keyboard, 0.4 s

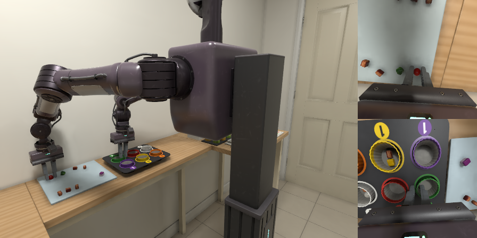R -290 398 921, -5 100 -5, -70 -7 -71, 14. L -555 416 755, 0 100 0, -70 0 -72, 18. Base. Camera 442, 0 23 97, 100 2 0

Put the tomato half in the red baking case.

R> a1 r7 L> r7 x2
